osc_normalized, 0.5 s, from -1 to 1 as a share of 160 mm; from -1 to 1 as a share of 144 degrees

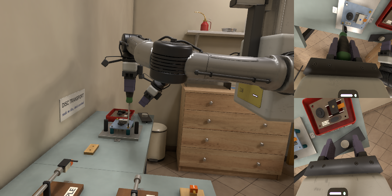R 492 -309 93, 55 -13 -82, -23 -97 0, 50. L 545 -36 208, 1 0 -100, -2 -100 0, 29. Base. Camera 461 836 350, 1 -98 -20, -100 -3 5

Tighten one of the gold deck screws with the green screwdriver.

[0.000, 0.000, 0.000, 0.000, 0.000, 0.000, -0.07, 0.000, 0.000, 0.000, -0.001, 0.000, 0.445, 0.99, 0.000, 0.000, 0.000]
